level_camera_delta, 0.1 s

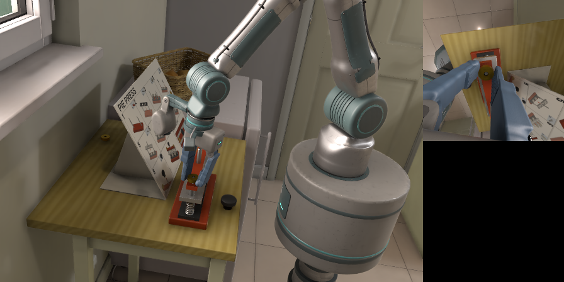R 7 566 860, -9 100 5, -86 -10 50, 28. Base. Camera 710, 5 47 88, 99 -11 0

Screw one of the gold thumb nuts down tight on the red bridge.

R502499503500525500490 B500500500
